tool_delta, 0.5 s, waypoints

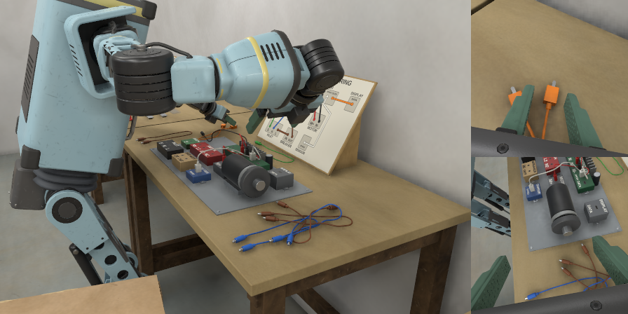R 82 268 914, -33 71 63, 89 1 45, 100. L -27 486 1695, 58 59 56, 69 1 -72, 38. Base. Camera 518, 0 35 94, 100 0 0

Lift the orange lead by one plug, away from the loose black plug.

R500500500 L495503519495494504486
